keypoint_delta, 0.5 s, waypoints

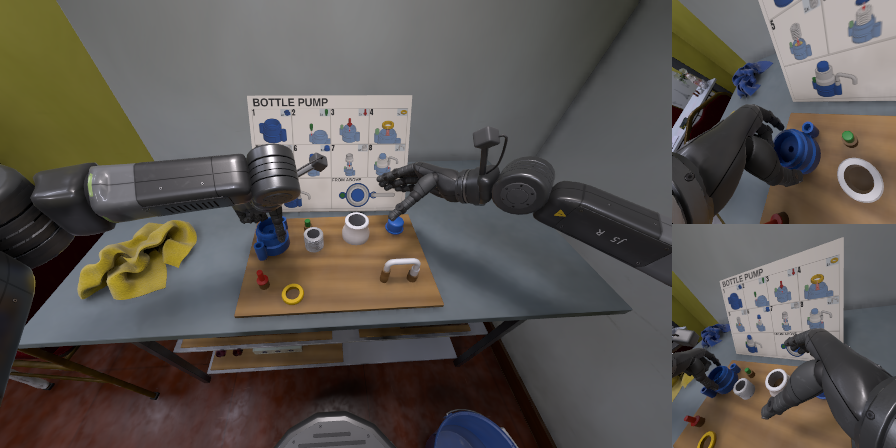R 111 311 388, -82 57 -4, -5 0 100, 96, tips 15 -12 123, 21 106 124, 4 106 125, -13 107 122, -28 104 102. L -150 391 376, 0 100 0, 69 0 -72, 49, tips 15 -2 125, 15 -90 126, 6 -44 66, -10 -42 58, -22 -41 53. Base. Head -3 37. Camera 463, 0 71 70, 100 -1 0

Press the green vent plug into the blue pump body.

R501501500498497500498498500t500500500 L500468500502499496496499503t500502500i500498500m500500507r500502507l501502506 B500500500 E499500
